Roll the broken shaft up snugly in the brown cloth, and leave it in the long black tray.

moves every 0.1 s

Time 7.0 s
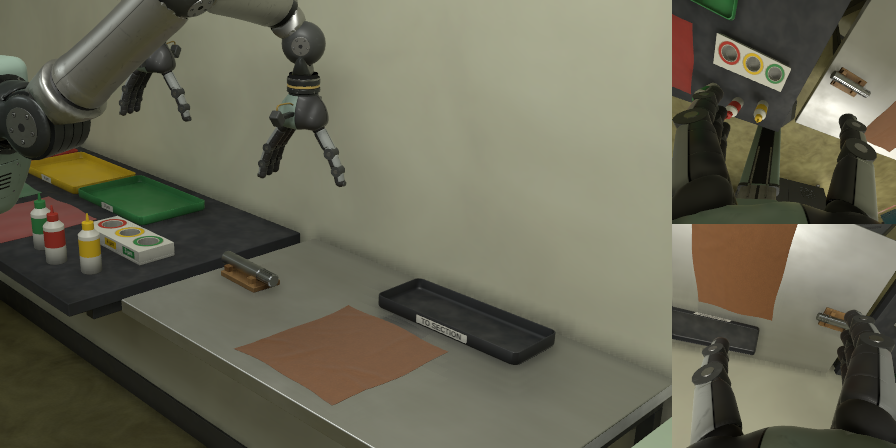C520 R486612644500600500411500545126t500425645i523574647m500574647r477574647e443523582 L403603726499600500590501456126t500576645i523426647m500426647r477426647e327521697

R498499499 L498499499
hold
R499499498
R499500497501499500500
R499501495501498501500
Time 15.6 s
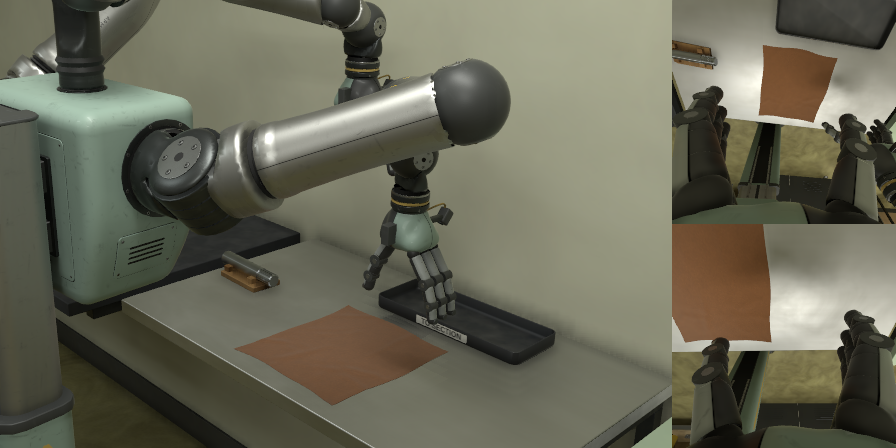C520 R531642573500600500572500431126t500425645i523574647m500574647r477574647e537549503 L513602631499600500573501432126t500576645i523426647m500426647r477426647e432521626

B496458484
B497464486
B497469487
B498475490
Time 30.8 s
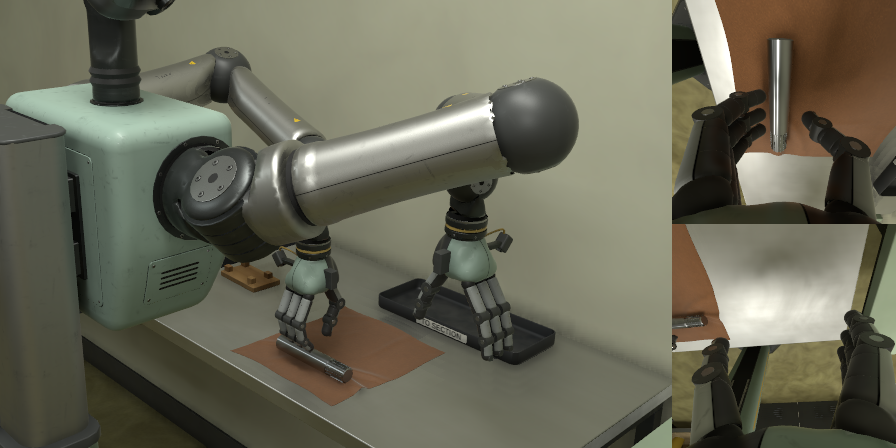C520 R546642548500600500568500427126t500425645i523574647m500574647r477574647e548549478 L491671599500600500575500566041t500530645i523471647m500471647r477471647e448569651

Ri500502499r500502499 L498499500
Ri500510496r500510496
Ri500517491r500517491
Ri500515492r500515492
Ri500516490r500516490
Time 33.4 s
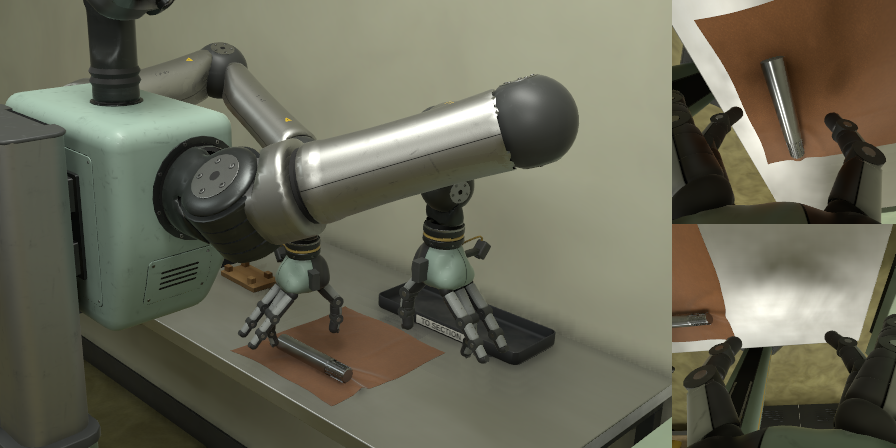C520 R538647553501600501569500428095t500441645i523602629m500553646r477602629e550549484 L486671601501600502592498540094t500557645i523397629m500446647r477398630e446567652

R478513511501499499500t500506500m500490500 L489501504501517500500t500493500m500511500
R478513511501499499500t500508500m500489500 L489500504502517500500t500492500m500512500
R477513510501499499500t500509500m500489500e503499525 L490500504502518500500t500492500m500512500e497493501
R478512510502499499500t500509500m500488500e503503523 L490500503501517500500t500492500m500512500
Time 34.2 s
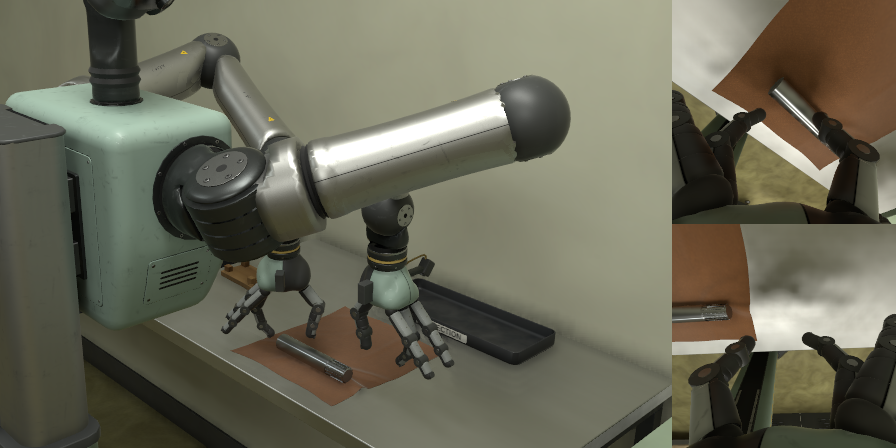C520 R520659562504600504572500430052t500458645i523602629m500527647r477602629e553553506 L478672605503600506599498488052t500542645i523397629m500472647r477398630e443563654

R478512510501499499500t500510500m500497500 L490500503501517499500t500489500m500504500
R478512510501499499500t500511499 L490500504502517500500t500488500
R478513510502499499500t500512499 L490500504502517500500t500498500
R478513511502499499500t500506499i500499501m500490498r500499501 L490500504501517500500t500493498i500502502m500512496r500502502
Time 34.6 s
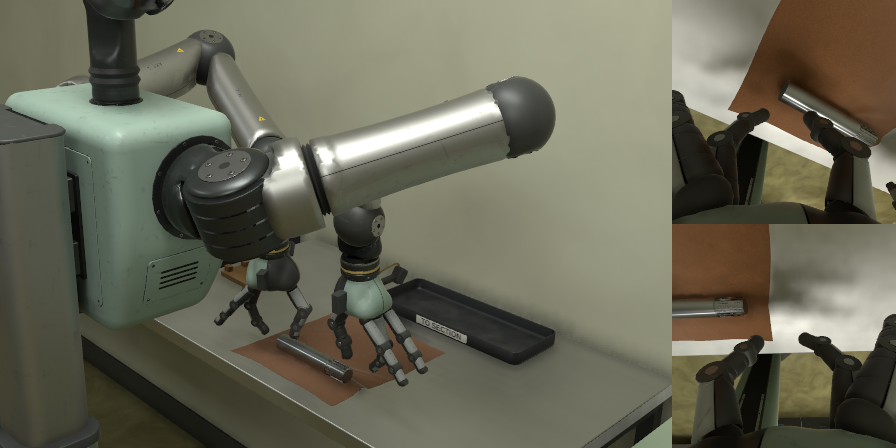C520 R511665567506600506573500431038t500469645i523602629m500525646r477602629e553557519 L474672607505600507593498463038t500531645i523397629m500476647r477398630e440562656

R479512510501499499500t500501500i500501500m500499500r500501500 L489500503501517500500t500498500i500500499m500501500r500499499
R479512510500499499500t500502500 L489500503501517500500t500495500m500498501
R483510508501499499500t500503500m500504501 L491500504501516500500t500498500i500500499m500499501r500500499
R486508506e494504518 L491500503502515500500t500492498i500501500m500511496r500501501e495496504
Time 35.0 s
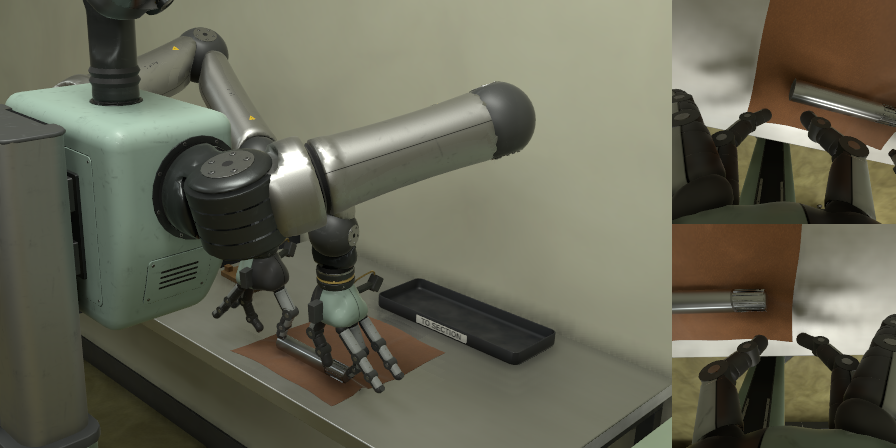C520 R502671572507600507574499433033t500472645i523602629m500523646r477602629e550561532 L470673609506600507580499440032t500528645i523401632m500478646r477400631e437561658

R490505504501499500500 L492500502502513500500t500498500i500496496m500498500r500497497e496496502
R492504502 L494500501501510500500i500496496e496498502
R494503502 L496500501500507500500i500493494
R497501501
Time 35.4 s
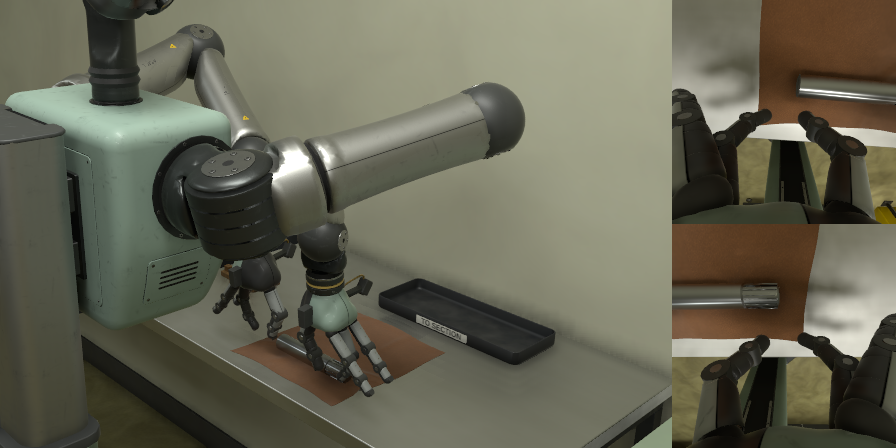C520 R499673573507599508575500433031t500474645i523602630m500523647r477602630e548562537 L468673609507599507570500429030t500526645i523402633m500478646r477400631e435560659

Li500496496
hold
hold
hold
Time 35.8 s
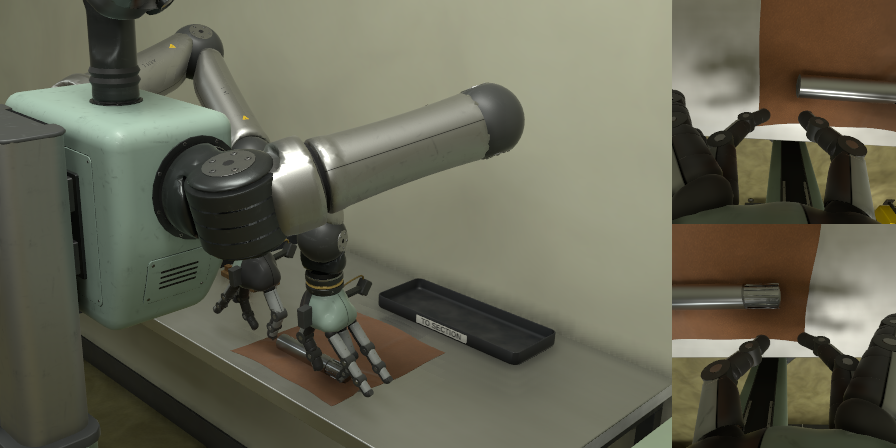C520 R499673573507599508574500433031t500474645i523602630m500523647r477602630e548562537 L468673610508599507569500428032t500526645i523398629m500476646r477400631e435560659

hold
R500499499
hold
R500500499
hold
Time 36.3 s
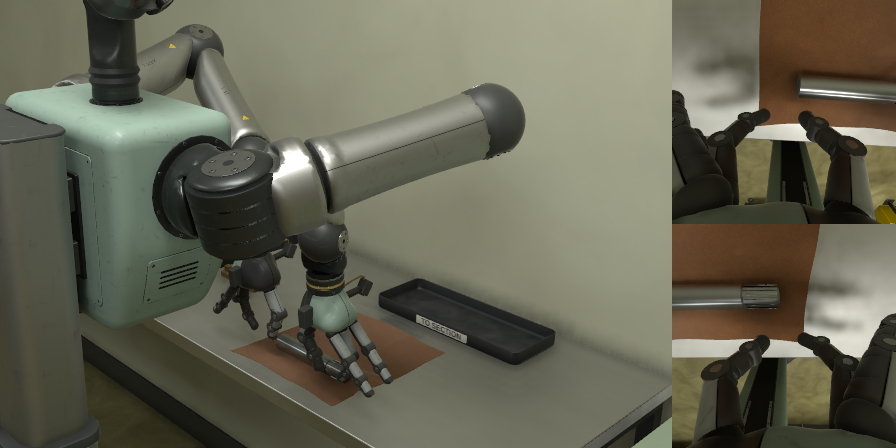C520 R499673573507599508574500433031t500474645i523602630m500523647r477602630e548562537 L468673610508599507569500428032t500526645i523398629m500476646r477400631e435560659

hold
R498502499500503499500 L495503497500498500500
R497505499500506499500 L492507495500495500500
R496508498500509500500 L489512493500493500500
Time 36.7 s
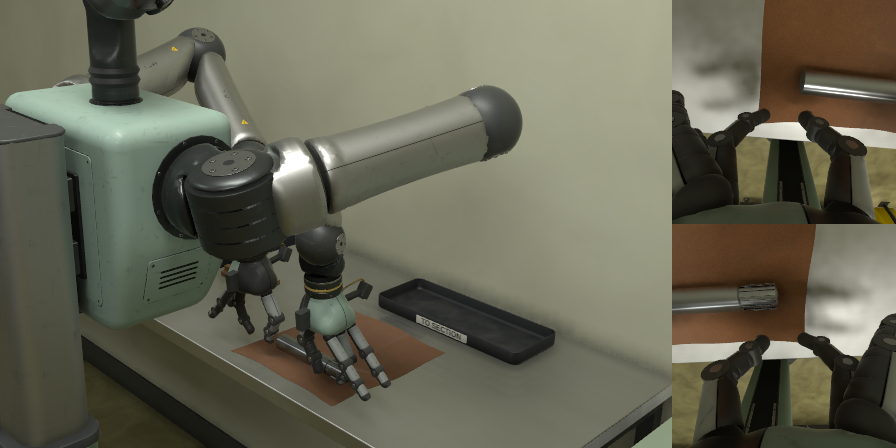C520 R499675573508599507570500429031t500474645i523602630m500523647r477602630e548563539 L466675608507599507573500431032t500526645i523398629m500476646r477400631e436561659

R495512497500511500500 L486515491500492500500
R495514495500509500500 L488515491500494500500
R494513495 L492513493
R495511496500501500500 L495510495
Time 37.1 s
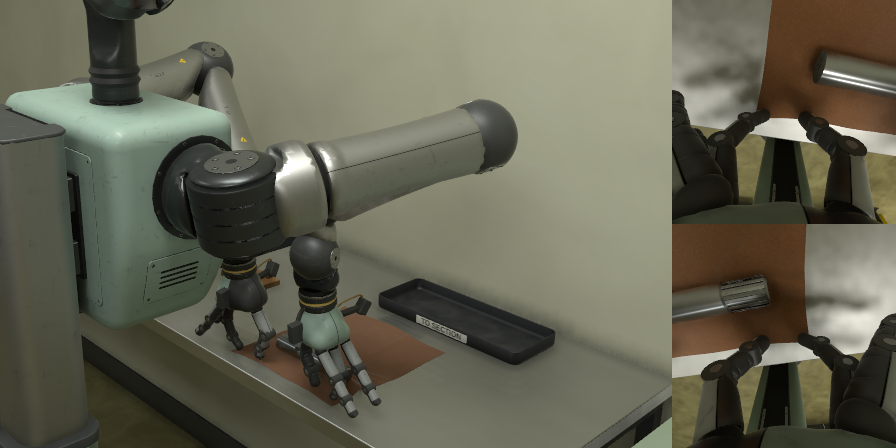C520 R497680572508599506563500422031t500474645i523602630m500523647r477602630e547568542 L462681606507599508577500436032t500526645i523398629m500476646r477400631e440567658

R496510496 L497508497
R497506497 L497507498500500500500
hold
Rt500499501m500502501 Lt500499500i500500501m500502500r500498498
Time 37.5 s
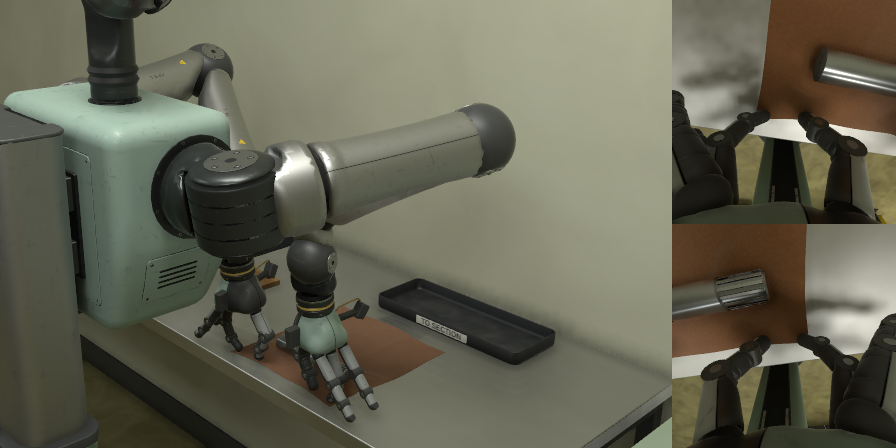C520 R496681571508599507562500422029t500475644i523602630m500522645r477602630e547570542 L461681605508599508577499437031t500525644i523398629m500477645r477400631e440568658

R499505498499500500500 Lt500495499i500503503m500507499r500501500
Rm500503502 Lt500492498i500506505m500512497r500504503
Rt500498502 Lt500491498i500506505m500512497r500505504
Lt500494499i500506505m500505499r500505503
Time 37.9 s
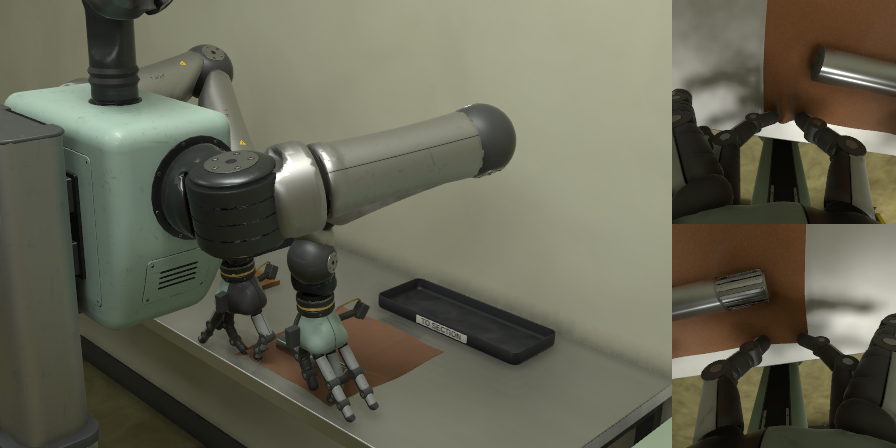C520 R496681571508599507562500422029t500475644i523602630m500522646r477602630e547570542 L462682604508599507577498437016t500521642i523403633m500488643r477407638e440569658

R499504498m500504503 L496504501t500497501i500506505m500499501r500503502
R499503498 L496501502t500498501i500507505m500496502
Rm500505502 Lt500499501m500495502r500496497
R499503499t500498501 Lt500499501i500501501m500496502r500493495
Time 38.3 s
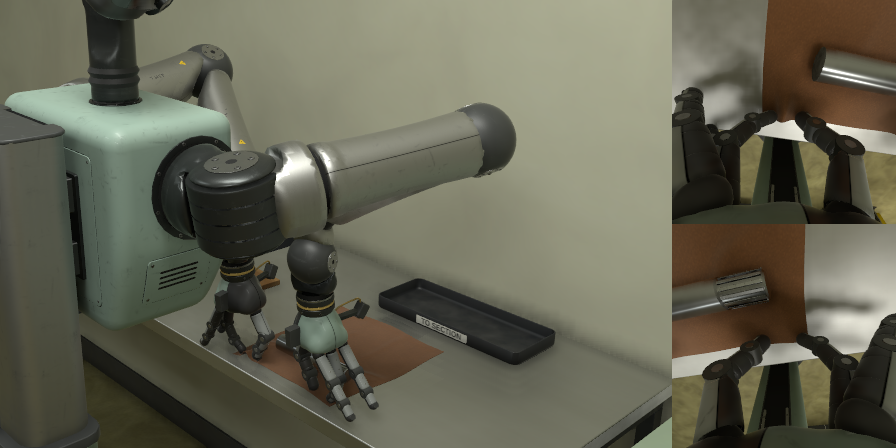C520 R496681571508599507562500422029t500475645i523602630m500522646r477602630e547570542 L461682605508599507577498437019t500522644i523409639m500485644r477412641e440569658

Rm500506502 Lt500499501i500500499m500496502r500492494
Rm500506502 Lt500499501i500498498r500491494
Li500496497r500492494
Rt500500501m500502501 Lt500498500i500494496m500499500r500493494
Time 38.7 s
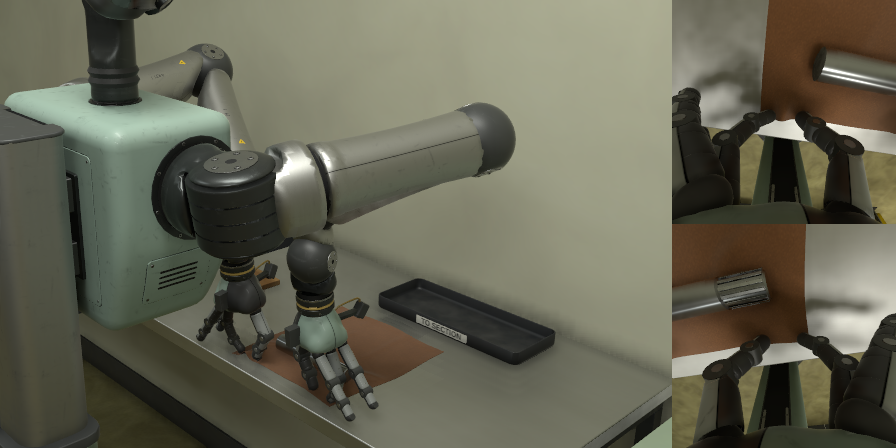C520 R496681571508599507562500422030t500475645i523602630m500523647r477602630e547569542 L461681605508599507577499437022t500522644i523408637m500483645r477405635e440568658

R499502499t500505500m500496500 L499502500t500490497i500497498m500510496r500497497
R498502500t500506500m500495500 L499502499t500481493i500502502m500524489r500501501
R498502500t500506500m500495500 L500502498t500474488i500506504m500533481r500502502
R498501500t500506500m500495500 Lt500478490i500507505m500526485r500503502
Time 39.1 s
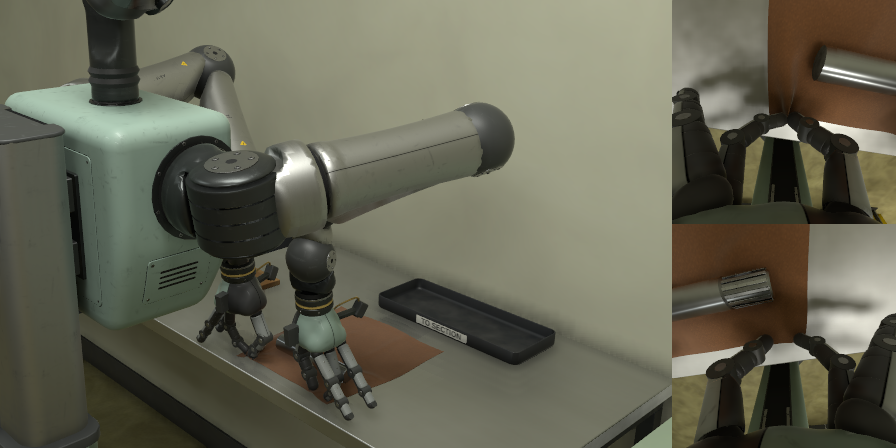C520 R495681572508599507562500422022t500479645i523602630m500518647r477602630e546569543 L461682604507599507577499437000t500512641i523408638m500497640r477406636e441569657

R498501500t500506500m500495500 L501500498t500480491i500505503m500522488r500504503
R498502500t500506499m500495500 L502500498i500505503r500504503
R498502500t500506499m500495500 L502500497i500505503m500523487r500505503
Rt500506500m500495500 Lt500480490i500505503m500524486r500503502
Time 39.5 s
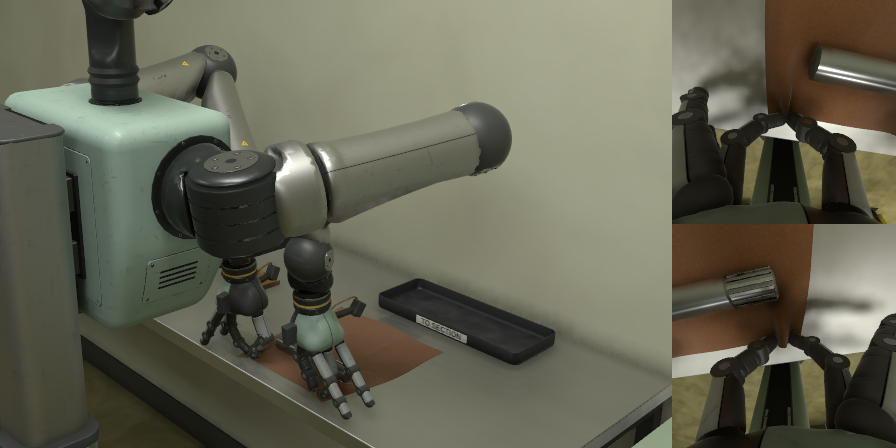C520 R494681573508599507562500422010t500484645i523602630m500512646r477602630e546570544 L462682604507599508577500436000t500511642i523414642m500496641r477411640e442569656

R499501500t500505500m500495500 L502500498i500505502m500525486
R498501501t500505500m500495500 L502500498r500503501
R498501501t500505500m500495500 L502501497i500503501r500502501
R498501500t500505500m500495500 L502501497t500479489i500504502m500525485r500503501
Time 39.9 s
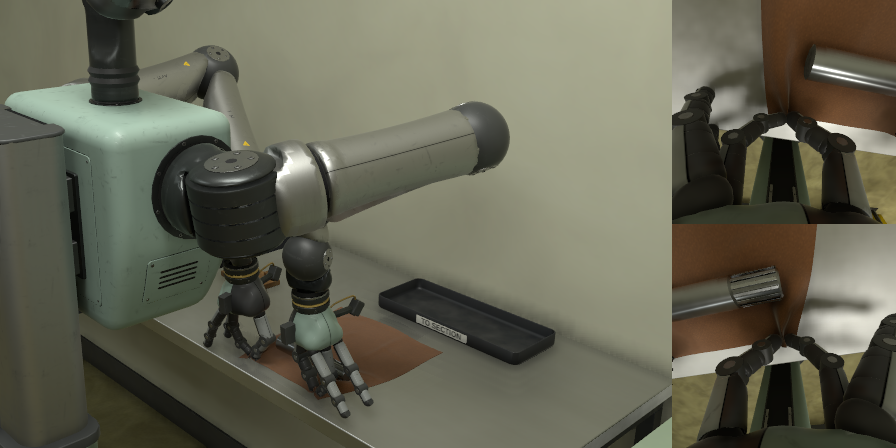C520 R494681573508599506562500422001t500489645i523602630m500507647r477602630e545570545 L463682603507599508577500436000t500511642i523419643m500496641r477414641e442569656

R499501500t500505500m500495500 Lr500504502
Rt500503500m500497500 Lr500505502
Rt500510496i500499500m500486493r500499500 Lr500505503
Rt500520490i500497503m500471483r500497503 Lr500505502
